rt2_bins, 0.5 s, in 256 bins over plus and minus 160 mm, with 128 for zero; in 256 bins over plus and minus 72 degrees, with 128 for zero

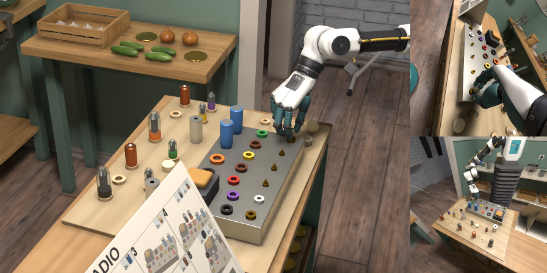R 392 -374 93, -1 -1 -100, 76 65 -1, 20, tips 15 29 124, 24 64 126, 6 64 125, -10 40 66, -21 39 60. Base. Camera 636 896 882, -2 -84 -53, -100 3 0

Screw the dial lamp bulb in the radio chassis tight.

0 129 128 127 128 127 217 220 128 132 128 128 123 128 128 124 127 128 128 128 128 128 128 128 128 128
